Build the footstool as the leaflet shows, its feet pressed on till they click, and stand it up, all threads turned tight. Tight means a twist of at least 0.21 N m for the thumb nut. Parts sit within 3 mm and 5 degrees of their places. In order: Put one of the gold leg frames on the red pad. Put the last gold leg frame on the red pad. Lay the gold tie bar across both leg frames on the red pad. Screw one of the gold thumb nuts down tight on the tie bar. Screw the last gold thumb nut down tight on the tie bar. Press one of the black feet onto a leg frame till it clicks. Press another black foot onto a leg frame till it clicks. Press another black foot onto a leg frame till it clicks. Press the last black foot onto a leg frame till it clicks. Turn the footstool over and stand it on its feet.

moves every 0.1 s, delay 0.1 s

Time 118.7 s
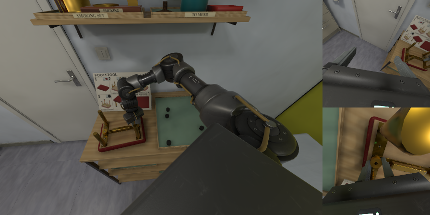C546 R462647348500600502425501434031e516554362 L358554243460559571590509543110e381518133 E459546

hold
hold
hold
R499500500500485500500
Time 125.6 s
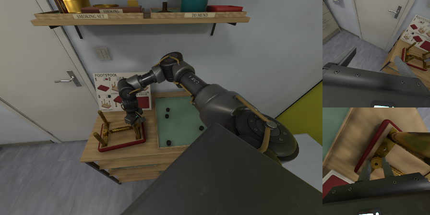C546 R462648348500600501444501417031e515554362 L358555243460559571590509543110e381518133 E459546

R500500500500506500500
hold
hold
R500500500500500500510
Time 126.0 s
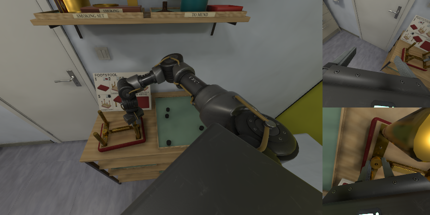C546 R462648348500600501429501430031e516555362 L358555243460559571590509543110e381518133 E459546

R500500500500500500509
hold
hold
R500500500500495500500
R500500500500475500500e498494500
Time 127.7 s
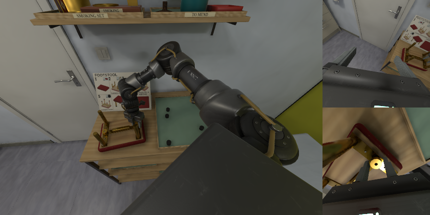C546 R462648348499600499597501476040e512544360 L358554243460559571590509543110e381518133 E459546

R500499500500443500500e498497499
R500500500500443500500
R500500500500443500500e500500500
R501500500500443501500
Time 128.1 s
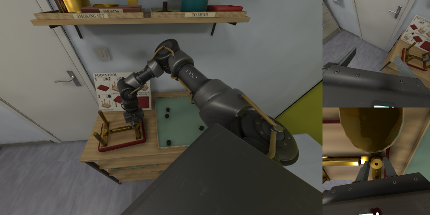C546 R462648348500600499585501553040e511542360 L358555243460559571590509543110e381518133 E459546

R501500499500443500500e500500500
R500500500500443500500
R500500500500443500500e499500500
R500500500500443500500e501501501
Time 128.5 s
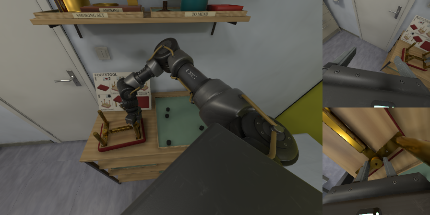C546 R462647348501600499520501598040e510541359 L358554243460559571590509543110e381518133 E459546

R500500500500443500500
R501500500500444500500e500500500
R500499500500443500500
R500500500500443500500e500501500
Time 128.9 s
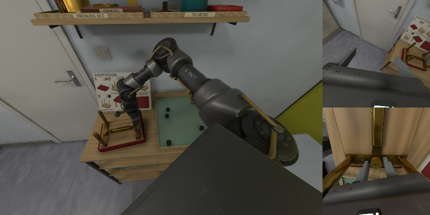C546 R462648348501600500444501583040e510541359 L358555243460559571590509543110e381518133 E459546

R500500501500443500500
R500500500500443500500
R500499500500449500500
R501500500500468500500
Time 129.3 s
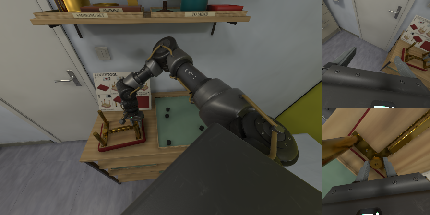C546 R462647348501600501401501517040e509539358 L358554243460559571590509543110e381518133 E459546

R500500500500488500500
hold
R500500500500500500485
hold
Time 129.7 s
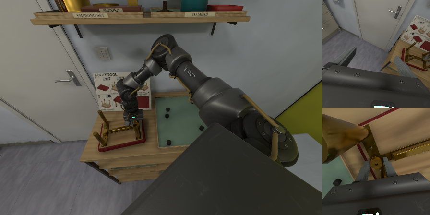C546 R462647348501600501401501488040e508538358 L358554243460559571590509543110e381518133 E459546

hold
hold
R500500500500505500500
R500500500500525500492
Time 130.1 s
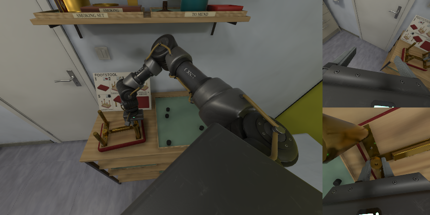C546 R462647348501600501401501488031e508538358 L358554243460559571590509543110e381518133 E459546

R500500500500545500500
R500500500500555500500
R500500500500556500500
R500500500500557500500
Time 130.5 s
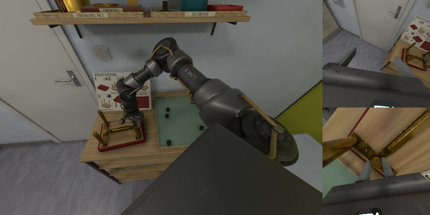C546 R462647348501600501408501539030e510541359 L358554243460559571590509543110e381518133 E459546

R500500500500557500500
R500500500500557500500
R500500500500556500500
R500500500500557500500
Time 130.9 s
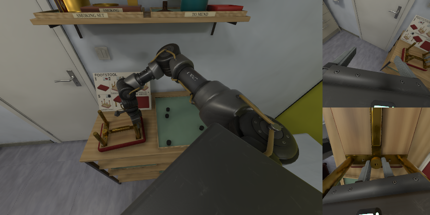C546 R462647348501600500464501593030e512547361 L358554243460559571590509543110e381518133 E459546

R500500500500557500500
R500500500500557500500e505509502
R500500500500557500500
R500500500500557500500
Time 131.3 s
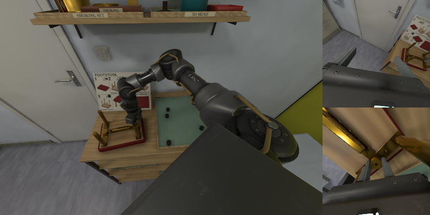C546 R462647348501600499542501591030e515551362 L358554243460559571590509543110e381518133 E459546

R500500500500557500500
R500500500500557500500e502505501
R500500500500557500500e500496500
R500500500500557500500
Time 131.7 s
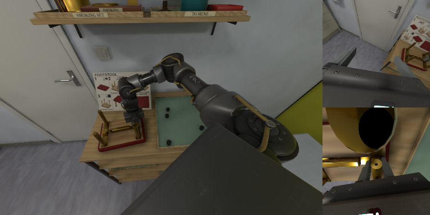C546 R462647348500600499594501533030e516555362 L358554243460559571590509543110e381518133 E459546

R500500500500557500500e501497500
R500500500500557500500
R500500500500557500500e500501500
R500500500500557500500e498500500
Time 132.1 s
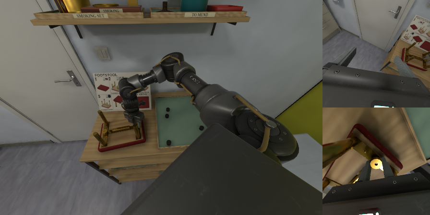C546 R462648348499600500589501455030e516555362 L358555243460559571590509543110e381518133 E459546

R500500500500557500500e498499500
R500500500500557500500
R500500500500557500500e497498500
R500500500500557500500
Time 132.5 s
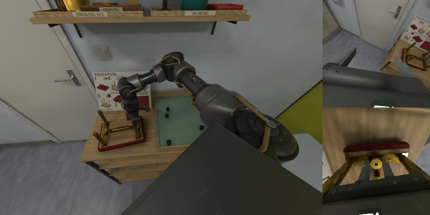C546 R462647348499600501530501405030e517554362 L358553243460559571590509543110e381517133 E459546

R500500500500557500500e498497499
R500500500500556500500e498496499
R500500500500552500500
R500500500500533500500
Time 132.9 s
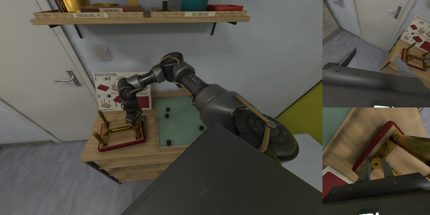C546 R462648348500600501452501412030e515554362 L358554243460559571590509543110e381518133 E459546

R500500500500513500500
hold
hold
R500500500500500500510
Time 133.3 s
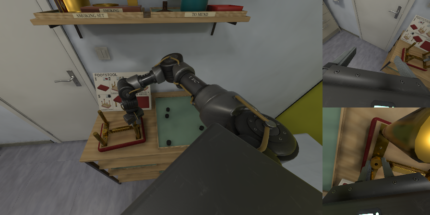C546 R462648348500600501429501430030e515555362 L358554243460559571590509543110e381518133 E459546

R500500500500500500509
hold
hold
R500499500500494500500
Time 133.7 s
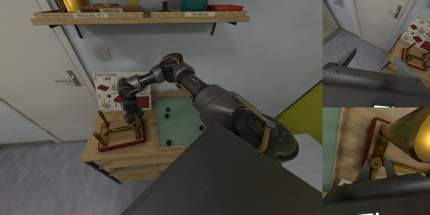C546 R462648348500600501429501430039e516555362 L358554243460559571590509543110e381518133 E459546

R500499500500475500500
R500500500500456500500e497491500
R500500500500446500500
R500500500500443500500
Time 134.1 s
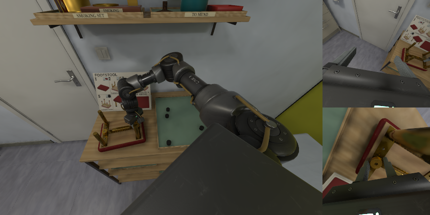C546 R462648348500600501454501411039e515553362 L358554243460559571590509543110e381518133 E459546

R500500500500443500500e498488500
R500500500500443500500
R500499500500442500500
R501500499500443500500
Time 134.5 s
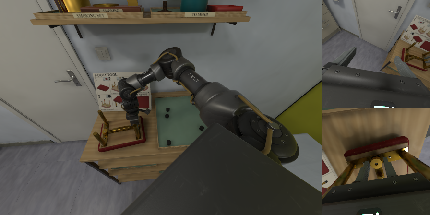C546 R462648348499600501532501405039e514549361 L358554243460559571590509543110e381518133 E459546

R501500500500444500500e496489498
R500500500500443500500
R500499500500443500500
R500500500500443500500e495489497
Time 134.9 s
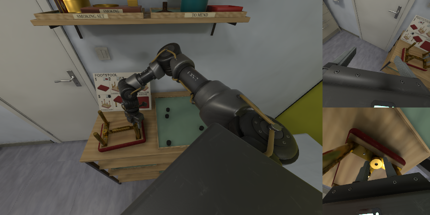C546 R462648348499600500591501457039e512545361 L358555243460559571590509543110e381518133 E459546

R500500500500443500500
R500500499500443500500e498497499
R500499500500443500500
R501500500500443500500e500501500
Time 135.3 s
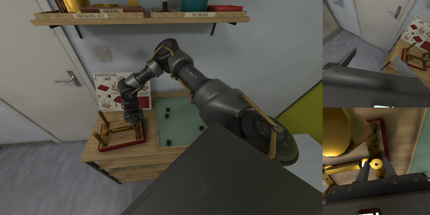C546 R462648348500600499594501535039e511542359 L358555243460559571590509543110e381518133 E459546

R500500500500442500500
R501500500499443500500e500503500
R500499500500444500500
R501500500500443500500e501503501
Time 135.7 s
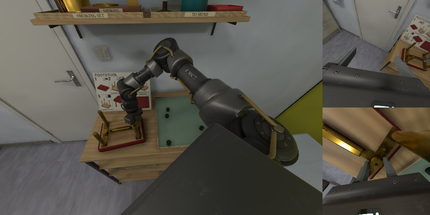C546 R462648348501600499539501592039e510541359 L358554243460559571590509543110e381518133 E459546

R500500500500443500500
R501501500499443500500e500500500
R500500501500443500500e500500500
R500500500500442500500
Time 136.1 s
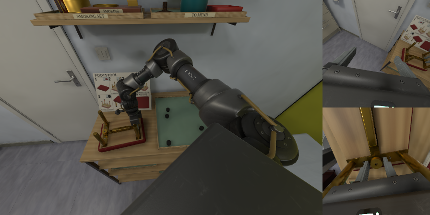C546 R462648348501600500462501592039e509541359 L358555243460559571590509543110e381518133 E459546

R500499500500443500500e500500500
R501500500500444500500
R500500500500444500500
R500500501500448500500
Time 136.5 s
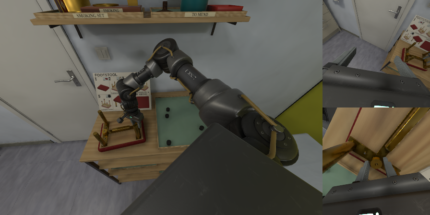C546 R462648348501600501407501536039e509541359 L358554243460559571590509543110e381518133 E459546

R500500500500467500500
hold
hold
R500499500500500500485
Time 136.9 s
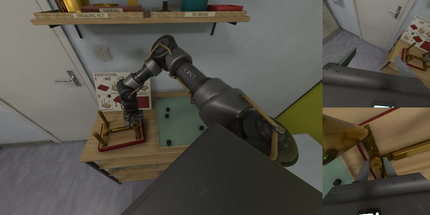C546 R462648348501600501401501488039e508539358 L358554243460559571590509543110e381518133 E459546

hold
R500500500
hold
hold
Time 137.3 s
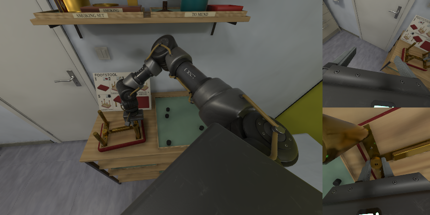C546 R462648348501600501401501488030e508538358 L358554243460559571590509543110e381518133 E459546

hold
R500500500500505500492
R500500500500525500500
R500500500500545500500
R500500500500555500500
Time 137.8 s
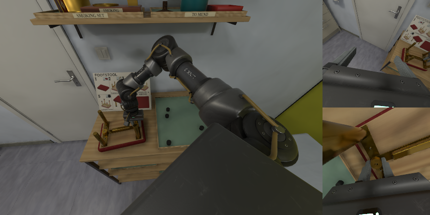C546 R462648348501600501400501501030e509539358 L358554243460559571590509543110e381518133 E459546

R500500500500556500500
R500500500500556500500
R500500500500557500500
R500500500500558500500e505509503
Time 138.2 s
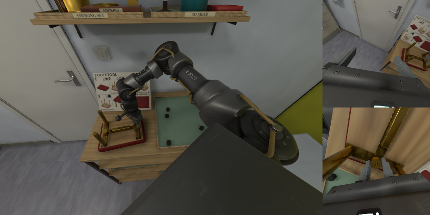C546 R462648348502600500429501571030e511544360 L358554243460559571590509543110e381518133 E459546

R500500500500557500500
R500500500500557500500
R500500500500557500500
R500500500500557500500
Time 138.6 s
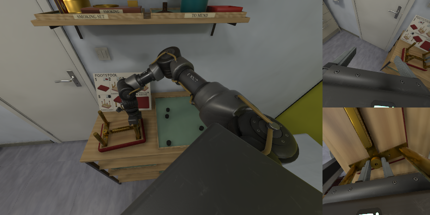C546 R462648348501600499502501600030e513549361 L358555243460559571590509543110e381518133 E459546

R500500500500557500500
R500500500500558500500e504510502
R500500500500558500500
R500500500500557500500
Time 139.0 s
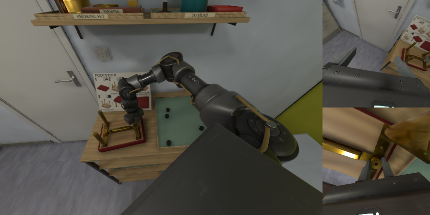C546 R462648348500600499574501567030e516554362 L358555243460559571590509543110e381518133 E459546

R500500500500556500500e500499501
R500500500500557500500
R500500500500557500500e499497500
R500500500500557500500e498498500
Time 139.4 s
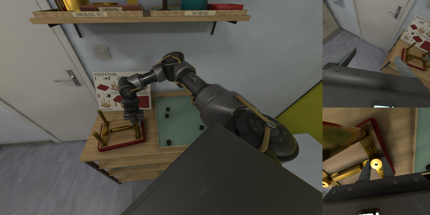C546 R462646348499600499600501494030e517554362 L358553243460559571590509543110e381517133 E459546

R500500500500557500500
R500500500500557500500e498499500
R500500500500556500500e497497500
R500500500500557500500
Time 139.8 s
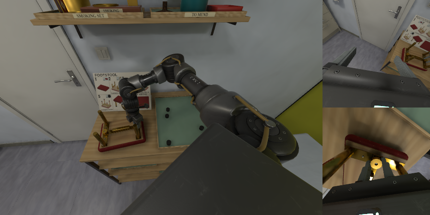C546 R462648348499600500565501424030e517555362 L358554243460559571590509543110e381518133 E459546

R500500500500557500500e496499500
R500500500500557500500
R500500500500557500500e497500499
R500500500500558500500e497497499
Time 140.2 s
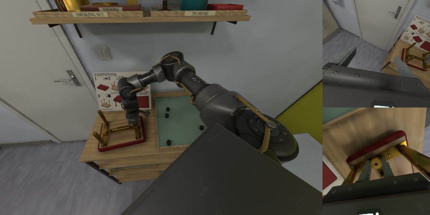C546 R462647348499600501491501400030e516554362 L358553243460559571590509543110e381517133 E459546

R500500500500552500500
R500500500500533500500
hold
hold
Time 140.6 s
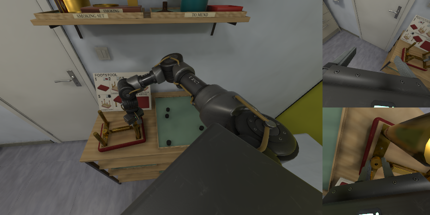C546 R462648348500600502430501428030e516555362 L358555243460559571590509543110e381518133 E459546

R500500500500500500510
hold
hold
hold
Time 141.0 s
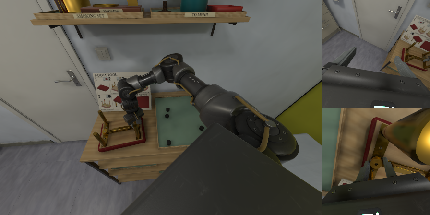C546 R462648348500600502429501430040e516555362 L358555243460559571590509543110e381518133 E459546

hold
R500500500500486500500
R500500500500465500500e497491500
R500500500500449500500
R500499500500444500500
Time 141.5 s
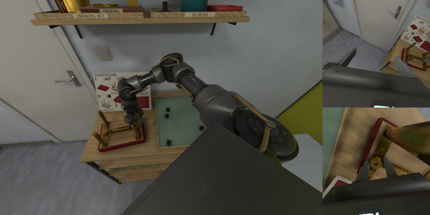C546 R462648348500600501446501416040e515554362 L358555243460559571590509543110e381518133 E459546

R500500500500443500500
R500500500500443500500e497488499
R500500500500443500500
R500499500500444500500
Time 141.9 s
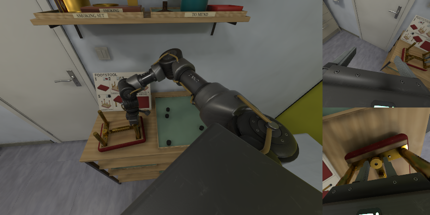C546 R462648348499600501523501403040e514550362 L358554243460559571590509543110e381518133 E459546

R501500499500443500500
R500500500500443500500e496488498
R501500500500443500500
R500500500500443500500
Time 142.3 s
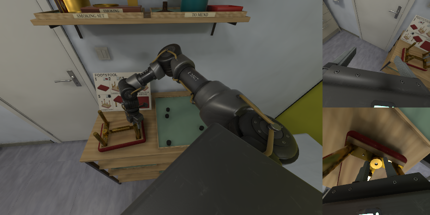C546 R462648348499600500585501448040e513546361 L358555243460559571590509543110e381518133 E459546

R500500500500443500500
R500500500500443500500e498495499
R500499500500443500500
R500500500500443500500e498500499
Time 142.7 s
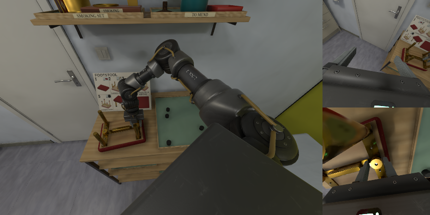C546 R462648348500600499597501526040e511542360 L358555243460559571590509543110e381518133 E459546

R500500500500443501500
R501500500500444501500e502501501
R501499500500444500500e499500500
R501500500500443500500
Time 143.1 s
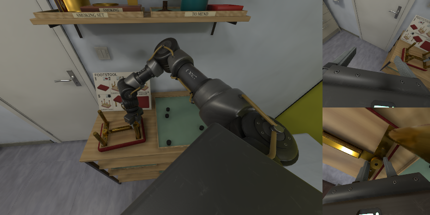C546 R462648348500600499549501587040e511541359 L358554243460559571590509543110e381518133 E459546

R500500500500443500500e498500499
R500500500500443500500
R500500500500443500500e501504501
R500499500500443500500
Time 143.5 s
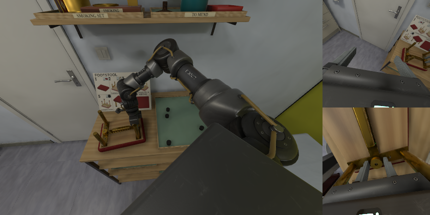C546 R462648348501600499471501596040e510541359 L358554243460559571590509543110e381518133 E459546

R501500500500444500500e500502500
R500500501500443500500
R500500500500443500500
R500500500500443500500
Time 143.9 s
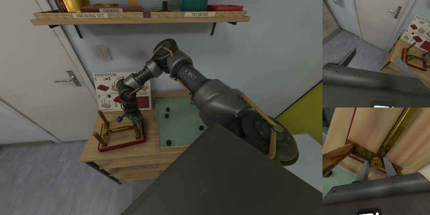C546 R462648348501600500411501546040e509541359 L358554243460559571590509543110e381518133 E459546

R500500500500457500500
R500500500500479500500
hold
R500500500500500500484
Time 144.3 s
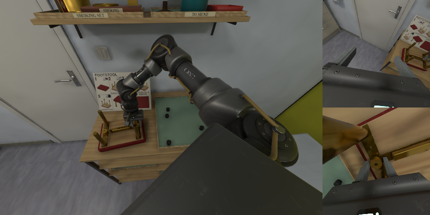C546 R462648348501600501401501489040e508538358 L358554243460559571590509543110e381518133 E459546

hold
hold
hold
hold
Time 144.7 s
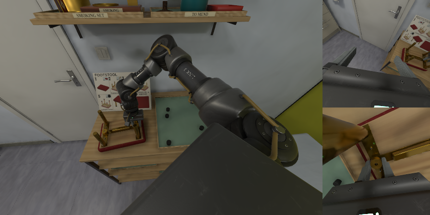C546 R462648348501600501401501489031e508538358 L358554243460559571590509543110e381518133 E459546

R500500500500514500491
R500500500500535500500
R500500500500551500500
R500500500500556500500
